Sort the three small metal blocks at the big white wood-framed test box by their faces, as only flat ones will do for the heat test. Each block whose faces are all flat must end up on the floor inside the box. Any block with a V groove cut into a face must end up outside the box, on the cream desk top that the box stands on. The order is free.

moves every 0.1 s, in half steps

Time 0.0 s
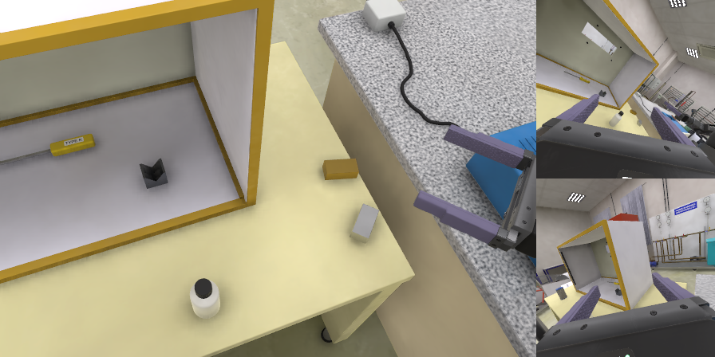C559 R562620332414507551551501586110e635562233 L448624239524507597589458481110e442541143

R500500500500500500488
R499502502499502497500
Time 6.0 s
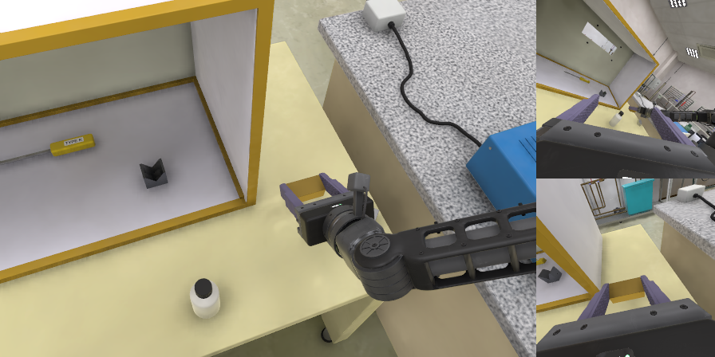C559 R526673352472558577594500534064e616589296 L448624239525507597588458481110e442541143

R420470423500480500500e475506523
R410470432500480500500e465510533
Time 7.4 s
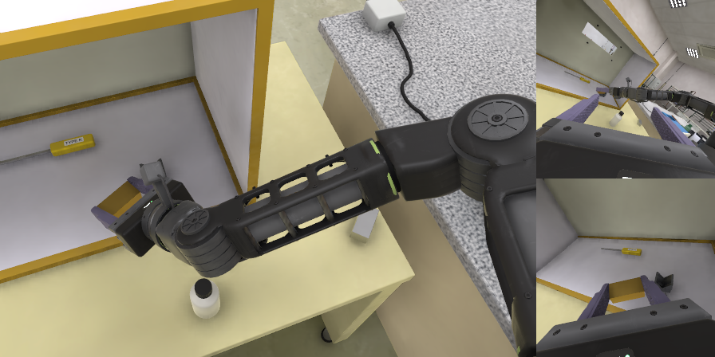C559 R446669343437558551563500577064e567593319 L448624239524507597588458481110e442541143

R432540534502488501500e444530497
R448536530501492503500e452528495
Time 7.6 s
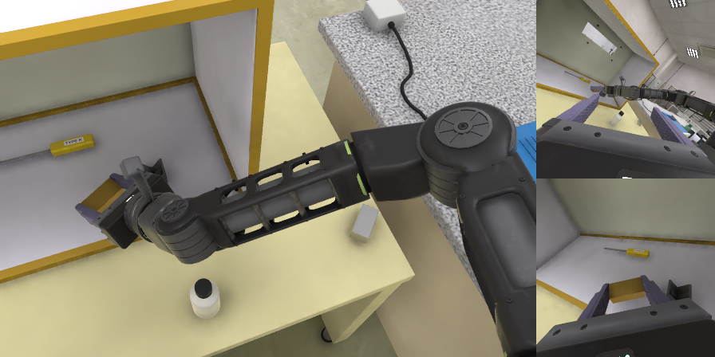C559 R439674347435558549560500580064e560596318 L448624239524507597588458481110e442541143

R469528521e466528494
R486516513
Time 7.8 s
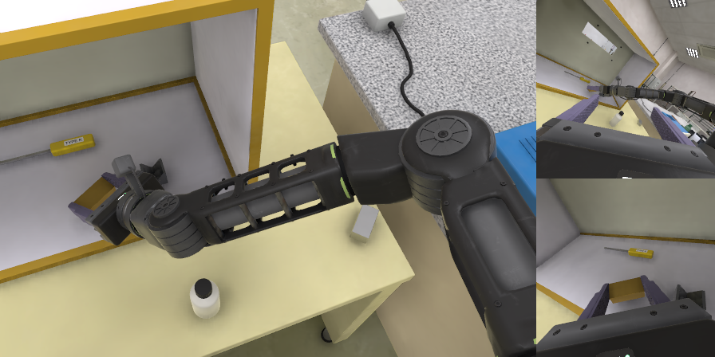C559 R435677349434558548559501580064e556599318 L448624239524507597588458481110e442541143

R499506506
R502500501
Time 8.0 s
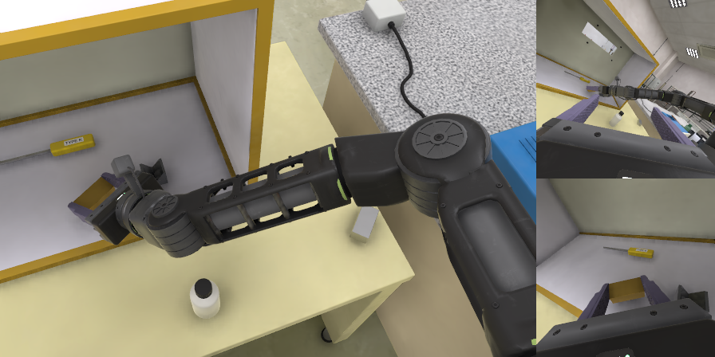C559 R435678349434558548559501580064e555600317 L448624239524507597588458481110e442541143

hold
hold
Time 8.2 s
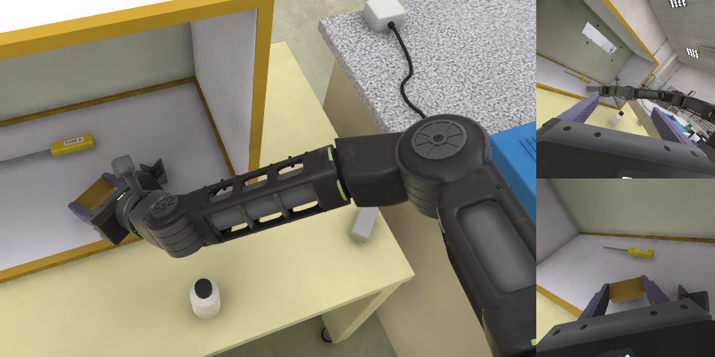C559 R435678349434558548559501580064e555600317 L448624239524507597588458481110e442541143

R502504501
R499512502
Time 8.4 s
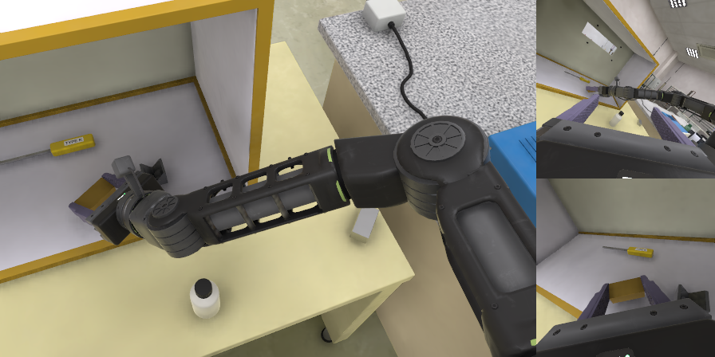C559 R435679350434558548560500580064e555601317 L448624239525507597588458481110e442541143

R498516503503500499500e490510497
R498514503e485504498
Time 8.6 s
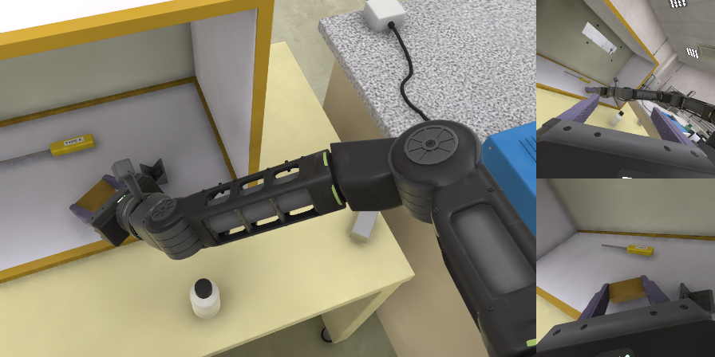C559 R434681350435558549559499580064e554602317 L448624239524507597588458481110e442541143

R499508502e489500498
R500504500500500500524e491500499
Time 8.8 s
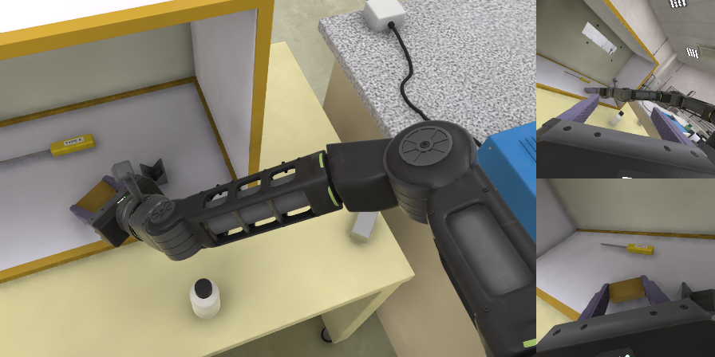C559 R434683350435558549559499580064e553602317 L448624239525507597588458481110e442541143

R500500500e496500500
Re500498500
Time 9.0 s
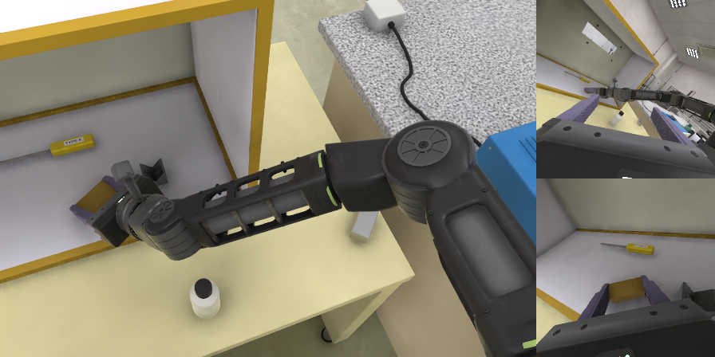C559 R434683351435558549559500580064e552602317 L448624239524507597588458481110e442541143

hold
hold
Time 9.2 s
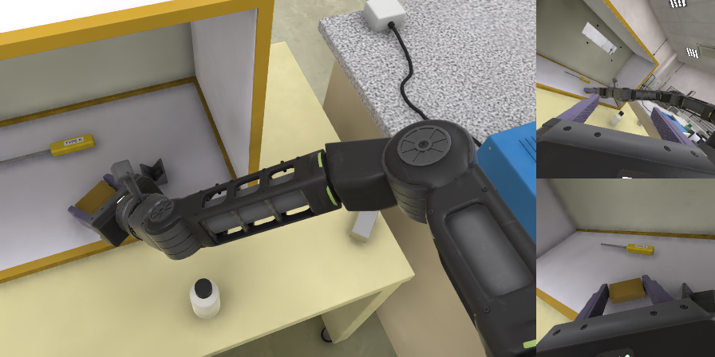C559 R434682351434558549559499581076e552602317 L448624239525507597588458481110e442541143

hold
hold
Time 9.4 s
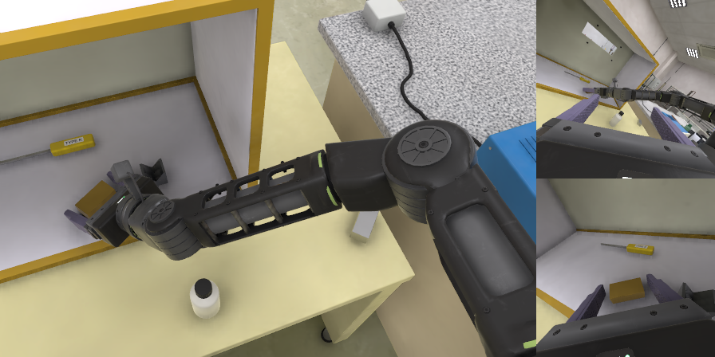C559 R434682351434558549559499580088e552602317 L448624239525507597588458481110e442541143

hold
R503498499
R505490496
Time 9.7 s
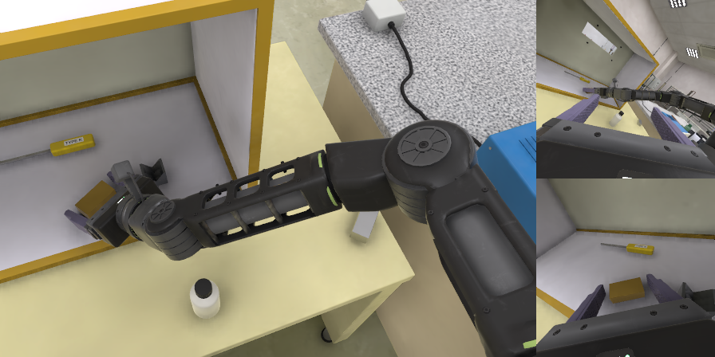C559 R434683351435558549559499580088e552602317 L448624239525507597588458481110e442541143

R510478494500502500489
R518458489
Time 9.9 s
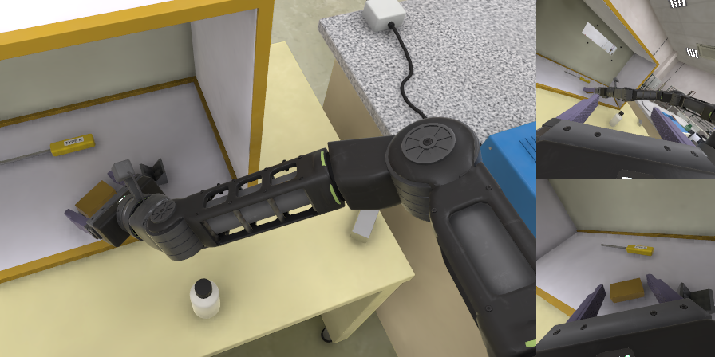C559 R435680350435558549560499580088e554600317 L448624239525507597588458481110e442541143

R528442484499504502500e529456510
R538434487501512503500e530456508
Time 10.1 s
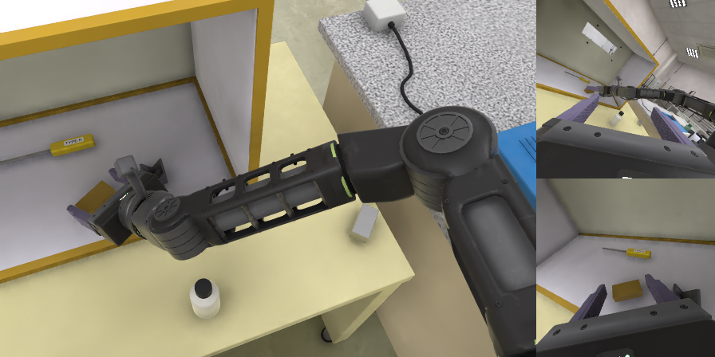C559 R438674348435558550561500579078e557596318 L448624239525507597588458481110e442541143

R541434489502518501500
R542448495502522501500
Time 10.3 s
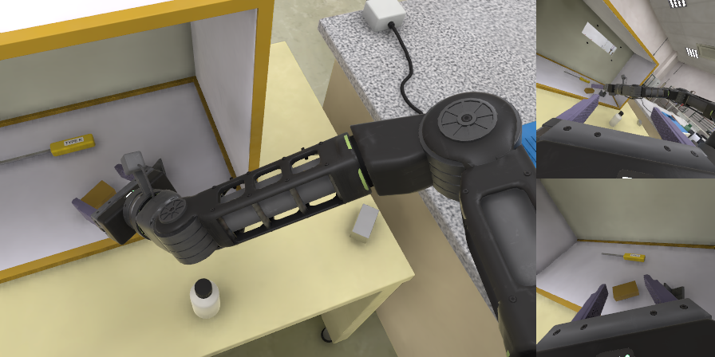C559 R442667347438557554566500575077e560592319 L448624239525507597588458481110e442541143

R542464499502524501500
R541478505502522501500
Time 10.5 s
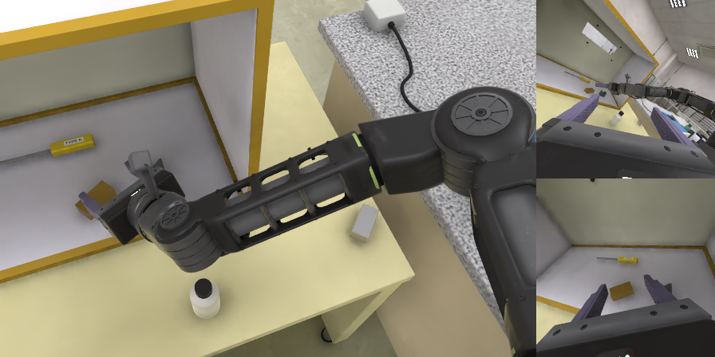C559 R447663347443556560573500569077e562591319 L448624239525507597588458481110e442541143

R540486507500520500500
R548498514500520500500e512498500
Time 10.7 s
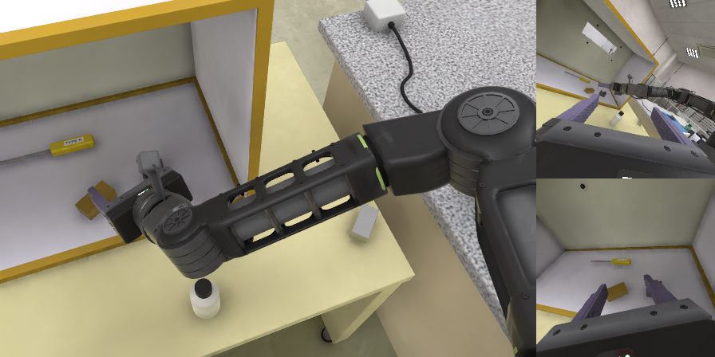C559 R451662348448556564577500563077e563590319 L448624239525507597588458481110e442541143

R552508521502522501500e510506499
R549518524502524501500e505516499
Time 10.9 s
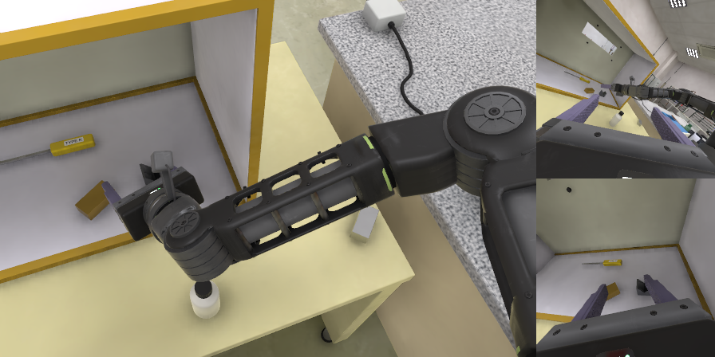C559 R457663350453556568582500557077e565591319 L448624239525507597588458481110e442541143

R541524524502524501500
R527522521502518501500
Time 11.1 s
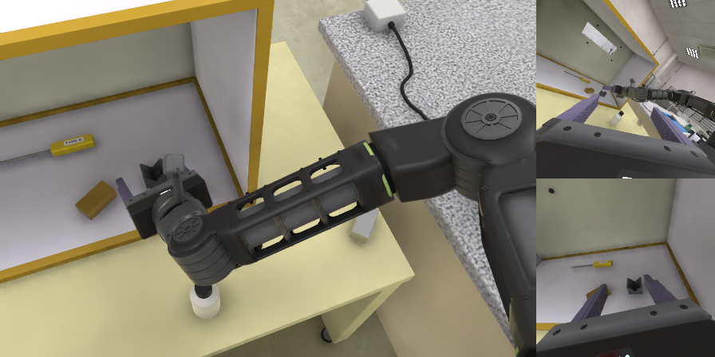C559 R461665353459555573587500549077e565593319 L448624239524507597588458481110e442541143

R514516515500510500500
R507508508500506500500
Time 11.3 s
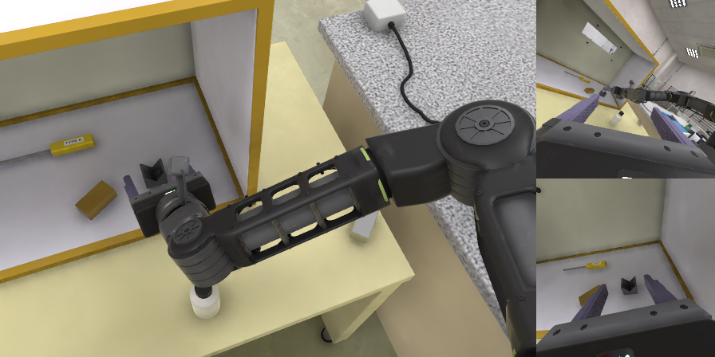C559 R463667355462555574589500545077e565595318 L448624239524507597588458481110e442541143

hold
hold
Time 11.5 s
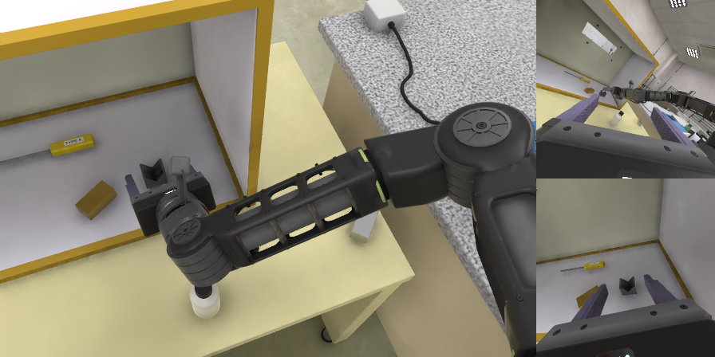C559 R463668355463555575590500544077e564596318 L448624239525507597588458481110e442541143

hold
R498504503
R496512511498502499500
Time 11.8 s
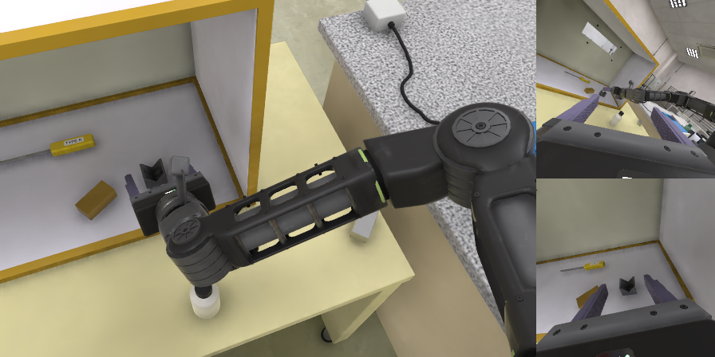C559 R463668356463555575590500544077e564596318 L448624239525507597588458481110e442541143

R492526521497504498500
R490538529495506497500
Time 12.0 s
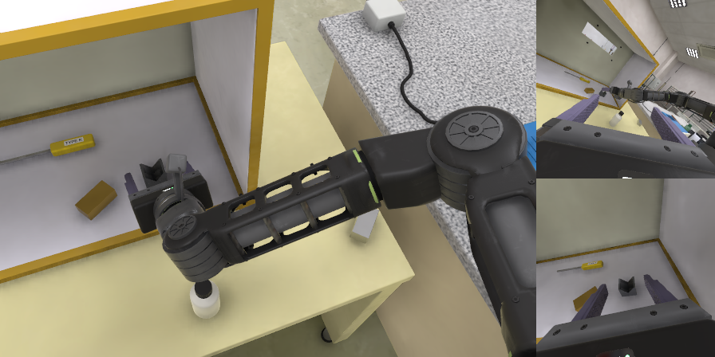C559 R462671358465556575590500543077e562598318 L448624239524507597588458481110e442541143

R488544532495506497500
R488542532497504498478e472518496
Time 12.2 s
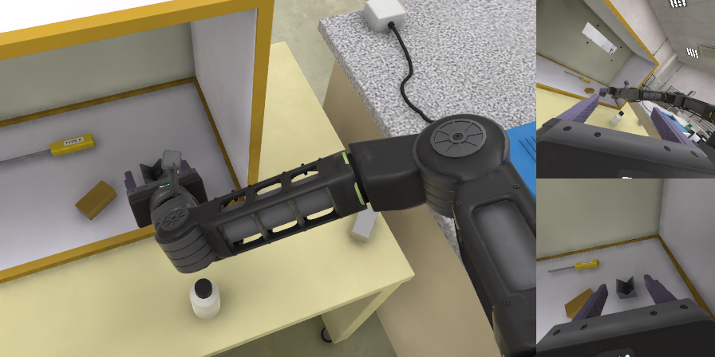C559 R461676362467558574591500540077e559601317 L448624239524507597588458481110e442541143

R491530523
R495516513
